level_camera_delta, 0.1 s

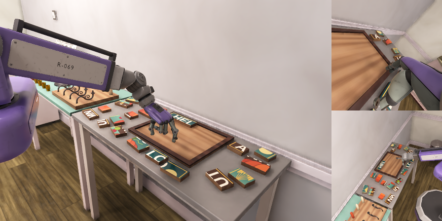R 2 456 810, 2 100 0, 88 -1 -47, 82, tips 15 -1 122, 24 96 121, 6 97 123, -8 31 78, -18 32 70. Base. Camera 1258, 1 40 92, 100 -2 0

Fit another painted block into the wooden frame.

R480516456499526502501t500499500i500500500m500500500r499500499l500500500
